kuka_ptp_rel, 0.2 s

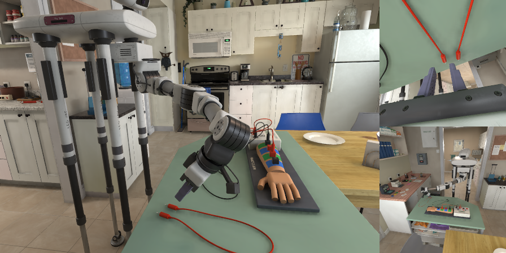R joints 38 82 86 35 69 106 123, 513 -542 61, -55 18 -82, -33 -94 1, 29. Torso joints 686. Base. Camera 625 -1049 392, -17 95 -27, 99 17 -3

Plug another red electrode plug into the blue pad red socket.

PTP_REL {A1 -1.71, A2 -1.20, A3 0.15, A4 4.05, A5 0.15, A6 -1.71, A7 -2.09}
